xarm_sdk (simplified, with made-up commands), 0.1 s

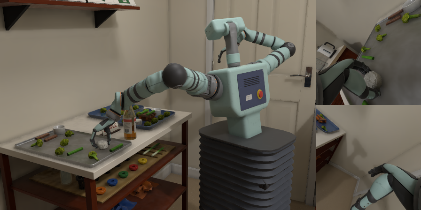R 355 -340 277, 0 0 -100, 100 0 0, 81, tips 13 -10 103, 18 89 104, 3 90 105. L 261 654 27, 0 0 -100, -22 -98 0, 43, tips 13 -10 105, 20 -66 105, 5 -66 106. Base. Camera -819 1306 508, 72 -65 -25, -67 -74 -2
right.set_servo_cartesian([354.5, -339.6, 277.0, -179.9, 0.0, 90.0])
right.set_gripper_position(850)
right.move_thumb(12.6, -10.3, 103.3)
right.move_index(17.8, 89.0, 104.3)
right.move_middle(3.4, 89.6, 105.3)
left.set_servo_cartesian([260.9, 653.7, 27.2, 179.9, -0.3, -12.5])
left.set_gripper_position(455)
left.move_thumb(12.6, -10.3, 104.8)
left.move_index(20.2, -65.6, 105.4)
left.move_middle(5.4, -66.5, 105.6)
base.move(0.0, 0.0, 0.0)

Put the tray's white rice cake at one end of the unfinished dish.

right.set_servo_cartesian([354.4, -339.9, 276.9, -179.9, 0.0, 90.0])
left.set_servo_cartesian([269.4, 648.9, 58.6, 179.9, -0.3, -12.5])
left.set_gripper_position(287)
left.move_thumb(13.6, -16.3, 103.8)
left.move_index(19.8, -64.1, 105.2)
left.move_middle(5.4, -64.6, 105.4)
base.move(0.1, -0.1, 0.0)
